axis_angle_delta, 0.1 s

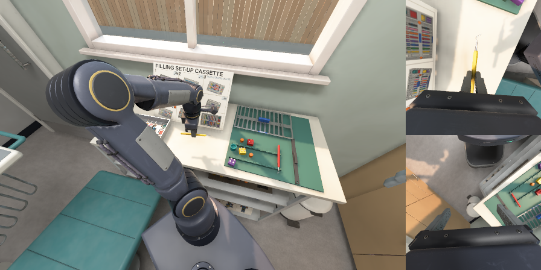R 413 -167 309, 0 0 -100, 0 100 0, 110. L 251 420 93, 0 -1 -100, -70 -71 1, 9. Base. Head 52 52. Camera 18 60 621, 39 49 -78, 78 -62 0

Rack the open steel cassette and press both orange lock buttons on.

right position: 0.0 0.0 0.0; rotation: -0.63 -0.78 0.00 0.1
left position: -3.9 5.3 0.1; rotation: 0.04 0.02 1.00 12.5; gripper: 0.6
base: 0.0 0.0 0.0
